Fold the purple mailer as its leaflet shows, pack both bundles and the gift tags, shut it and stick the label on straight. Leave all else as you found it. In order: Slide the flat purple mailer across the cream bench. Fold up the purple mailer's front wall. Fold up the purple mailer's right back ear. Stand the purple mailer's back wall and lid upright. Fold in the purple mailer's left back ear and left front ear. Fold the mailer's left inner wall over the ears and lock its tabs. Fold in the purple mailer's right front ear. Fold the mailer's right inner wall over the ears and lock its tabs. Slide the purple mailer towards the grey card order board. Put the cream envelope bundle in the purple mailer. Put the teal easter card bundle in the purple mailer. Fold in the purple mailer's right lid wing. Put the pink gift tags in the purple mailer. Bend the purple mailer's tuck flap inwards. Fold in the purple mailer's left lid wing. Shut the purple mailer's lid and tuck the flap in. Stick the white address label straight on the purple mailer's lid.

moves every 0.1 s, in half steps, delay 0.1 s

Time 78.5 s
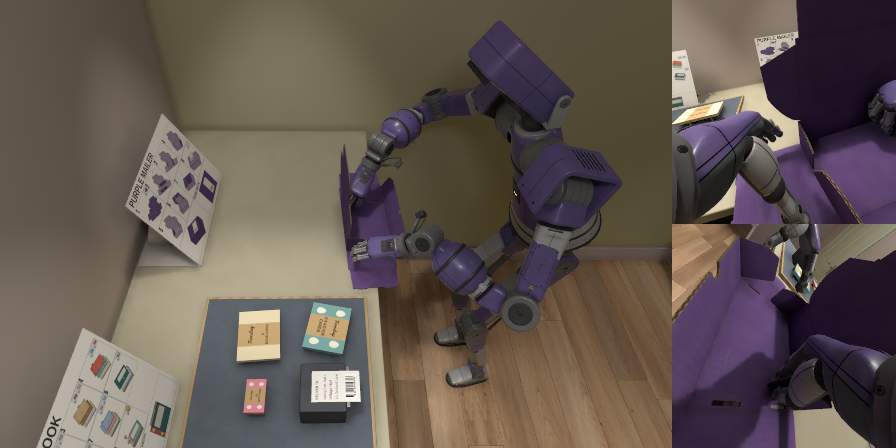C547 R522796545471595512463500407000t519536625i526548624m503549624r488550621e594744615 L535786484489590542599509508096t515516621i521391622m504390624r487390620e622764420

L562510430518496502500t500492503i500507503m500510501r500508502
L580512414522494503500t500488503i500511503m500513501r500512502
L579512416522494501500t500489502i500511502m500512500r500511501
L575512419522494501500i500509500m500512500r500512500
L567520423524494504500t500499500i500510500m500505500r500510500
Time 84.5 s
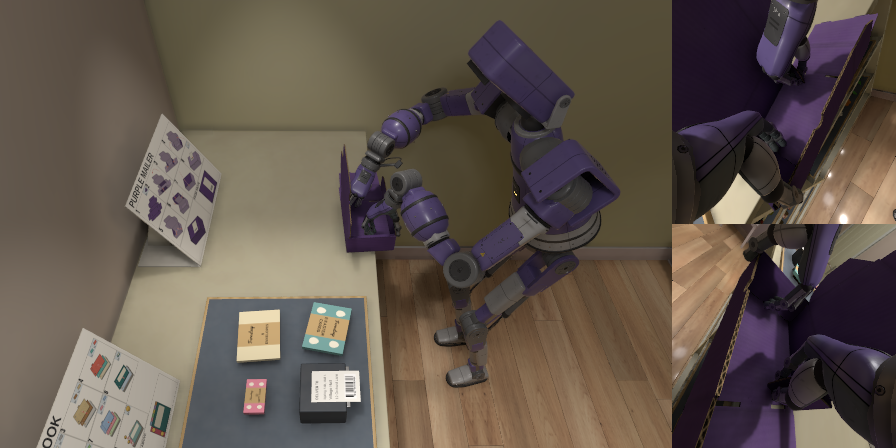C547 R522796545471595512463500407000t518536625i526547624m503549624r488549620e594744615 L549789506519596478586473456066t515494624i521413626m504412625r488414621e593759443

L515506481511538507500
L507506481509538504500r500495500e529502457
L503504488507526504500r500497500e522506474
hold
hold
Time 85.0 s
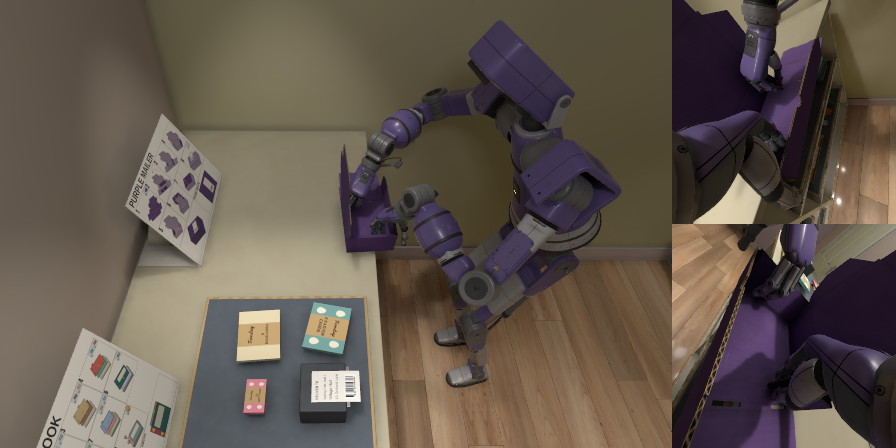C547 R522796545471595512463500407000t518536625i526547624m503549624r488549620e594744615 L551790503508598481572481434068t515495624i521412626m504411625r488409621e599760433

L496502499500500498500
Lr499501501
Lr499502501
hold
R498502501500500500500 L498502501r499502500
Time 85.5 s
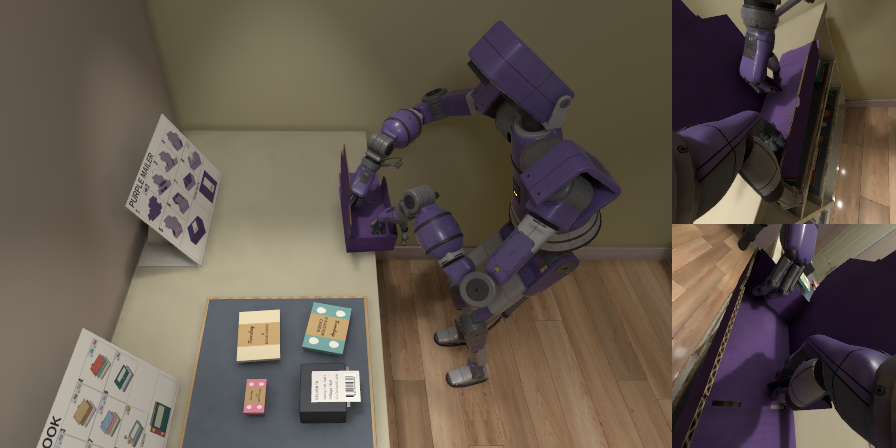C547 R522796545471595512463500407000t518536625i526547624m503549624r488549620e594744615 L551790502509598482572481433068t515495624i521412626m504411625r488409622e599760433

Lr500503500
L498500501500500500500
Lr500502500
hold
hold
